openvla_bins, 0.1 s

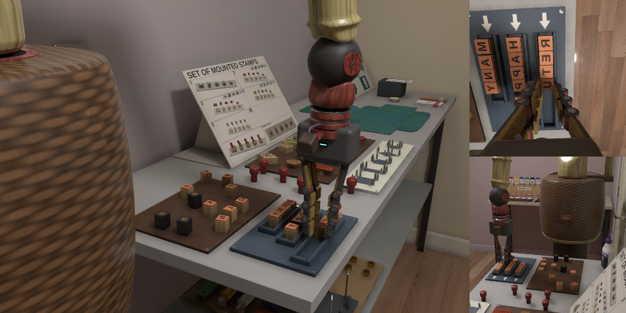R 149 116 789, -1 95 32, 86 18 -48, 19. Camera 395, 1 -95 -32

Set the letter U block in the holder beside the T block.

128 128 128 128 128 128 66
